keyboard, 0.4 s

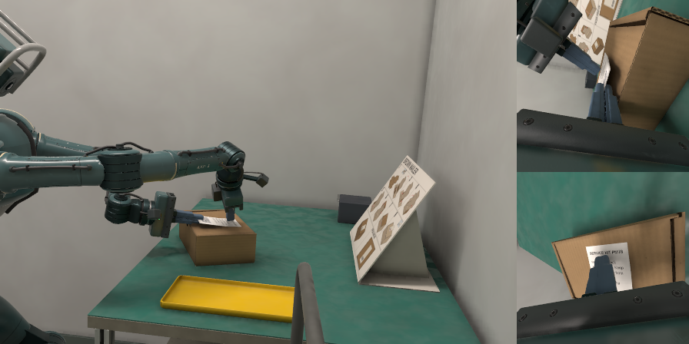R -53 387 1382, 2 85 52, 27 50 -82, 0. L -136 396 1363, 94 16 31, -15 99 -4, 0. Base. Camera 1251, 1 19 98, 100 -6 0

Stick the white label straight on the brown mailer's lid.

R> f17 L> x1
